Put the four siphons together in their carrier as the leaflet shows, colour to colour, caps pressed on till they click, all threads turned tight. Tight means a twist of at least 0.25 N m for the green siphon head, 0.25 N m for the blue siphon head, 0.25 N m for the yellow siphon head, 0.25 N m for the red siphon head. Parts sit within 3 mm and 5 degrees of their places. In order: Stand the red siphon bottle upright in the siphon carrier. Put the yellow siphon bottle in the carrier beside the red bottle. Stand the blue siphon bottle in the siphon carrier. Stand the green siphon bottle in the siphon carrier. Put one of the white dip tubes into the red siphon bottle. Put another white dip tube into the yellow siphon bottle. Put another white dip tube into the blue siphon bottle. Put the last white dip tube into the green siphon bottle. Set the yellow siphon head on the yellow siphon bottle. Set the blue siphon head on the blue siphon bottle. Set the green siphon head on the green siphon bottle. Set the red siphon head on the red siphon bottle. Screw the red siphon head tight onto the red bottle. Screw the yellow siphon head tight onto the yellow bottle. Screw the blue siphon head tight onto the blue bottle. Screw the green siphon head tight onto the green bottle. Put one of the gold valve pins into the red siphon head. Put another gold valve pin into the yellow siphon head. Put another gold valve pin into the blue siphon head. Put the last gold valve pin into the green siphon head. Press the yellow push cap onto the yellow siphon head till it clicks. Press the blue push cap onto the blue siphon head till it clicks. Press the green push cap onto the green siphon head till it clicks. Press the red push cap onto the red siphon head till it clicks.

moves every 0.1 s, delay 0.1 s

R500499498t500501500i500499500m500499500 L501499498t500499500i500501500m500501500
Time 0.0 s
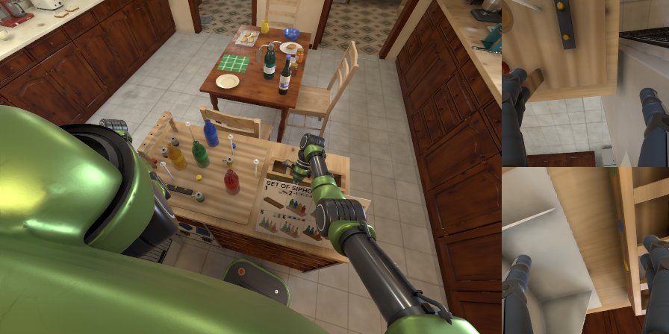C558 R549708356500600500544500590126t500425646i512574647m488574647e554626289 L356696365500600500456500410126t500575645i512426647m488426647e418638312

R501498505503501500500t500509500i500491500m500491500 L501497501t500491500i500509500m500509500
R503497517506502499500t500512500i500488500m500488500 L503495506t500488500i500512500m500512500
R504496527509503499500t500511499i500489499m500489499 L504493510t500489500i500511500m500511500
R504495533511503499500t500510499i500490499m500490499 L504492513t500489500i500511500m500511500
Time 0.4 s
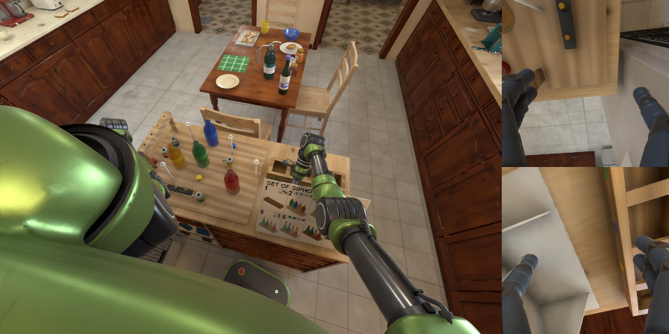C558 R549708360500600503545497589111t500435646i512563647m488563647e554626290 L356695366500600500456500410112t500565646i512436647m488436647e417638313

R509493530511504499500t500511500i500489500m500489500 L502489514502499501500t500489500i500511500m500511500
R517489523510504498500t500506500i500499500m500499500 L499485514504498503500t500489500i500511500m500511500
R530486517510506496500t500510501i500492501m500492501 L498485516507494504500t500489500i500511500m500511500
R543485513511507494500t500504500i500496500m500496500 L499487518510489505500t500489500i500511500m500511500
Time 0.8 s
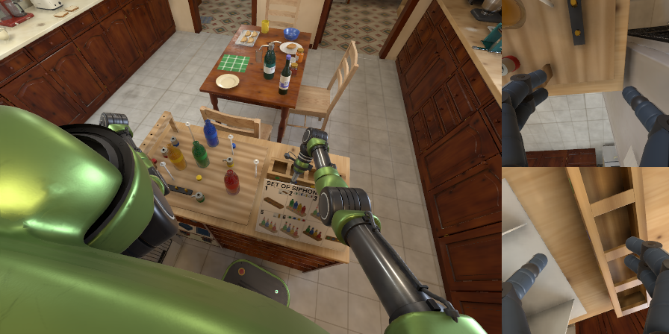C558 R553705369503599514549486586091t500446645i512555647m488555647e556620294 L356692370498600502457501410086t500552646i512449647m488449647e417636315

R555484510512509492500t500504500 L500490520512485505500t500489500i500511500m500511500
R564484507513510490500t500503500i500498500m500498500 L501493521513482506500t500489500i500511500m500511500
R568483503513511489500t500516499i500489500m500489500 L502495522513480505500i500506500m500506500
R569483498513511488500t500501500i500499500m500499500 L502496522513479505500t500491498i500507499m500507499
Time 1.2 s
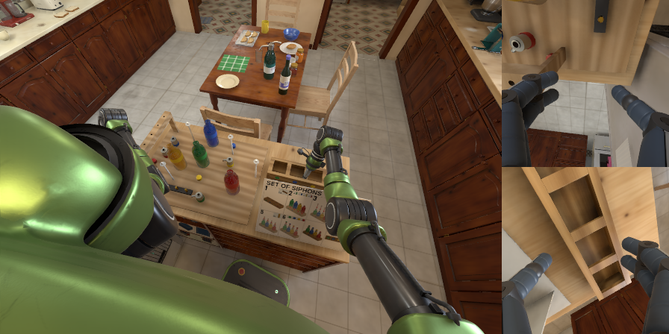C558 R570701374513596527555471578080t500452646i512549647m488549647e561626289 L356689378491599514472511405059t500539646i512462647m488462647e417635317

R569481492513511488500t500496500i500501500m500501500 L502496520512479504500t500496500i500504500m500504500
R568480487513511487500 L502495519512478504500t500492498i500507499m500507499
R567479481512511486500 L502493518512478504500t500481495i500515497m500515497
R565478477511511486500 L502492518512478504500t500494499i500505499m500505499
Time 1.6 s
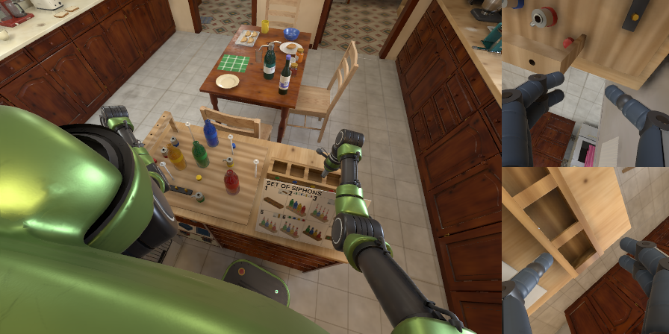C558 R593695372529588537559453566078t500452646i512548647m488548647e566634280 L356688385481595523495523403044t500530644i512469646m488469646e417635318

R563477472510510486500 L502491518512478503500t500506502i500497501m500497501
R560476468510510485500 L502490517511478503500i500493502m500493502
R557475463509510485500 L502488516511478503500
R554474459509510485500 L502487515511478502500
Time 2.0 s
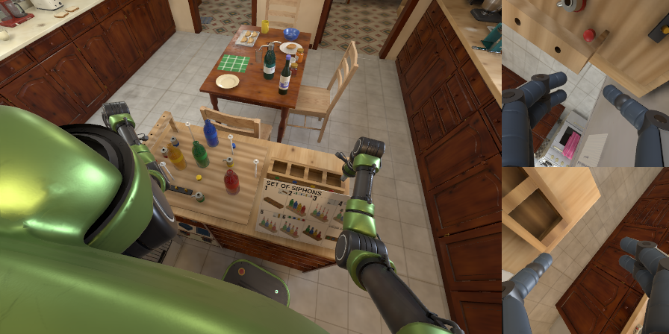C558 R613687364547578543557437553079t500451646i512548647m488548647e569641270 L356686392471591529517535408044t500531645i512470647m488470647e418634320

R551473455508510484500 L502486515511477502500
R548473452507509484500 L503485514511477502500t500501500
R544472449505509484500 L503484514511477501500
R540472446504509484500 L504483514511478501500
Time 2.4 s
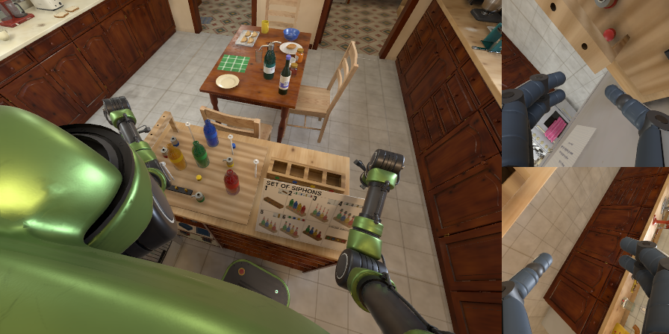C558 R630678351563564543550424541079t500451646i512548647m488548647e569647258 L356681397461586531538546420046t500532645i512469647m488469647e418633321

R535471443503509483500 L504482514511478500500
R531472440502508483500 L505480513511478500500
R527472438501508483500 L505478513512478500500
R522472436500508483500 L506477513512478499500
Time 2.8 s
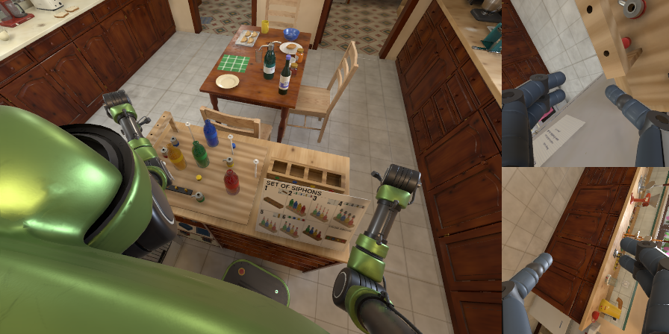C558 R642669333577550539539414534079t500451646i512548647m488548647e566652246 L357676402452582531556555438046t500532645i512469647m488469647e419632323

R518473434498507483500 L508476514512478499500
R513474433497507483500 L508475514513478498500
R508478434495506484500 L509476513513480498500
R503484437493505485500 L509477512512481498500
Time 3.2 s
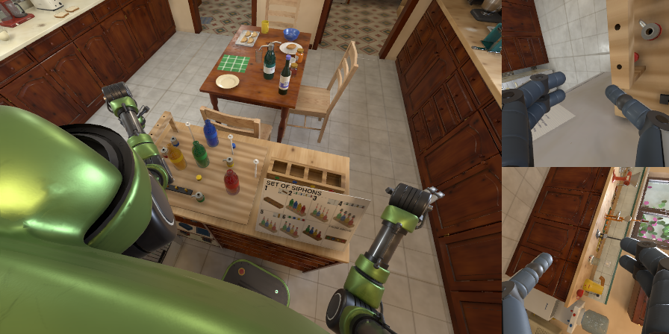C558 R648660312588535532525409533079t500451646i512548647m488548647e561656234 L359668407446579529569561462046t500532645i512469647m488469647e420631324

R500493446493504487500 L509483510510484498500
R498505459494502490500 L508492507508488498500
R498510473496501494500 L506499504506492498500
R499509485497501497500
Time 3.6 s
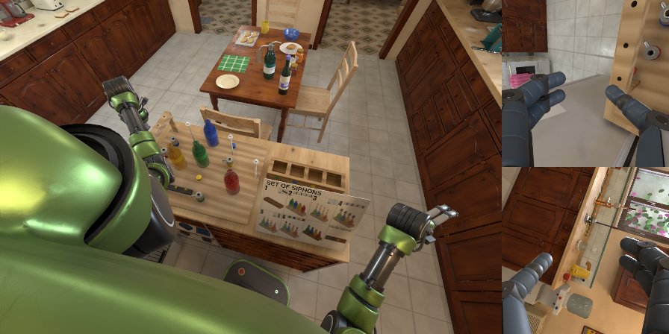C558 R648658296593525527513409539079t500451646i512548647m488548647e553657222 L362664411443577528575563481046t500532645i512469647m488469647e421631326

hold
hold
R500500499
hold
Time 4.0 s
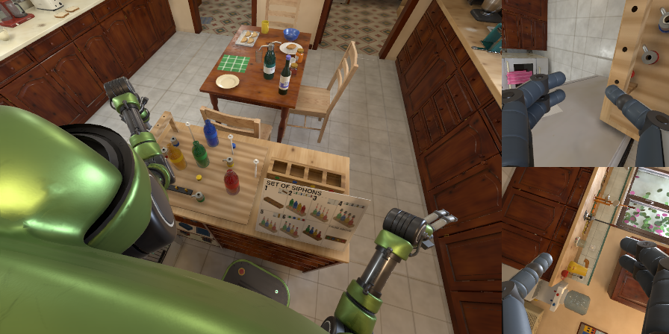C558 R648660293594524526512410541079t500451646i512548647m488548647e551657219 L362664412443577528576563484046t500532645i512469647m488469647e421632325

hold
hold
R501500498 L501498497
R501499497 L501497497
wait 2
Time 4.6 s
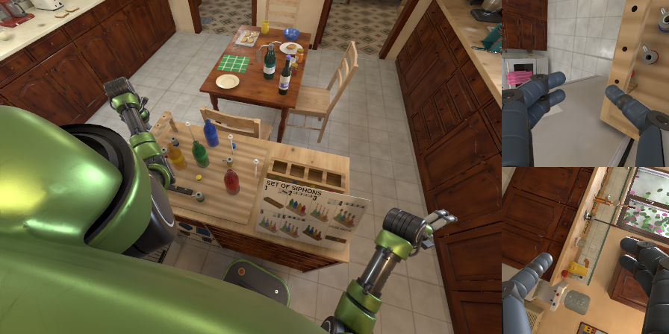C558 R648660293594524525512410541079t500451646i512548647m488548647e551657219 L362664411443577528576563484046t500532645i512469647m488469647e421632325

L500498498
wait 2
B499500497
B498502487
B495504472
